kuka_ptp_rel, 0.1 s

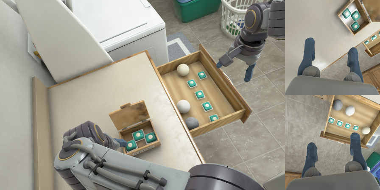R joints 149 18 52 92 61 -55 48, 396 -118 1176, 5 15 -99, 89 43 11, 72. L joints 165 -13 -39 112 -42 -53 -155, 347 307 1157, 10 -4 -99, 41 -91 7, 72. Torso joints 596. Base. Camera 141 211 1675, 54 -10 -83, -43 -89 -18

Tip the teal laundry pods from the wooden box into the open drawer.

R: PTP_REL {A1 0.04, A2 0.09, A3 0.01, A4 0.14, A5 0.02, A6 0.03, A7 0.02}
L: PTP_REL {A1 0.04, A2 -0.06, A3 0.01, A4 0.13, A5 -0.01, A6 0.04, A7 -0.02}
SET_base({forward 8.1, left -15.6, turn_left 2.79})
